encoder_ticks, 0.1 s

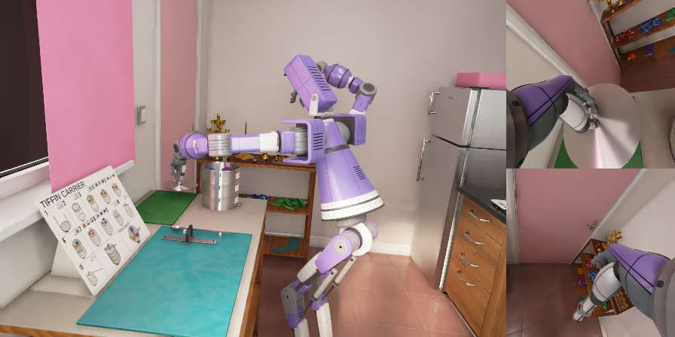R joints 19 124 32 89 115 -76 17, 464 -370 480, 0 0 -100, 100 0 0, 96, tips 15 -12 123, 21 106 124, 4 106 125, -13 107 122. L joints 107 53 -95 65 100 -42 -15, 642 337 87, 0 0 -100, -92 39 0, 19, tips 15 -29 124, 24 -62 126, 6 -63 125, -10 -43 56. Torso joints 445. Base. Camera -806 1432 623, 64 -73 -24, -74 -67 6
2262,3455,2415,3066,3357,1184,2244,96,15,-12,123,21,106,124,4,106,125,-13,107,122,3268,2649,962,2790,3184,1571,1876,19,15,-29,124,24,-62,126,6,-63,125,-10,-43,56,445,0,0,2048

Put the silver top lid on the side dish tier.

2263,3455,2415,3065,3357,1183,2244,96,15,-12,123,21,106,124,4,106,125,-13,107,122,3336,2627,918,2855,3128,1557,2009,5,18,-57,114,21,-46,120,6,-50,119,-10,-42,56,445,0,0,2048
